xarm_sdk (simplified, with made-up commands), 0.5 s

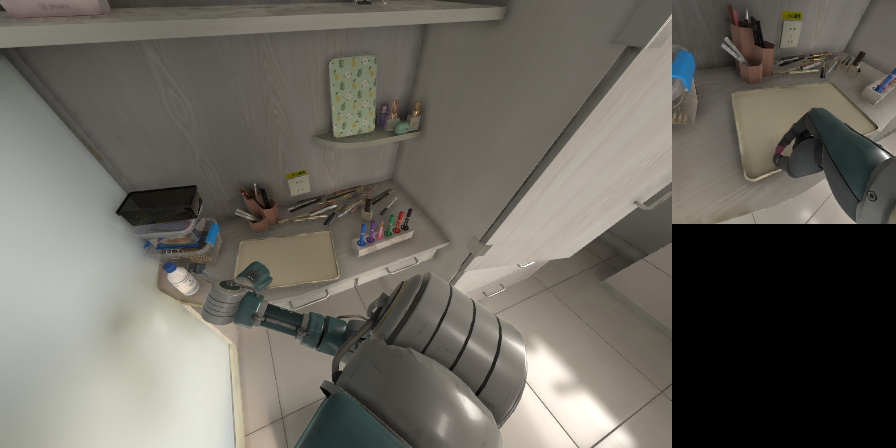R 514 -177 32, 42 4 -91, 11 -99 1, 1, tips 15 34 125, 16 57 125, 6 43 72, -10 40 64, -22 39 58. Base. Head -53 47. Camera 100 -66 658, 41 -54 -74, -80 -60 0
arm.set_servo_cartesian([514.1, -177.5, 32.3, 179.7, -24.9, 6.2])
arm.set_gripper_position(12)
arm.move_thumb(15.0, 33.7, 124.6)
arm.move_index(15.9, 56.8, 125.5)
arm.move_middle(6.0, 43.4, 71.9)
arm.move_ring(-10.3, 40.4, 63.7)
arm.move_little(-21.6, 39.5, 57.8)
base.move(0.0, 0.0, 0.0)
head.move(-52.9, 47.2)

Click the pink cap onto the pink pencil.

arm.set_servo_cartesian([512.3, -181.0, 65.5, 179.7, -24.9, 6.4])
arm.set_gripper_position(0)
arm.move_thumb(16.0, 45.4, 121.0)
arm.move_index(17.8, 46.0, 121.7)
arm.move_middle(6.1, 43.5, 67.4)
arm.move_ring(-10.3, 40.3, 59.6)
arm.move_little(-21.0, 39.7, 54.1)
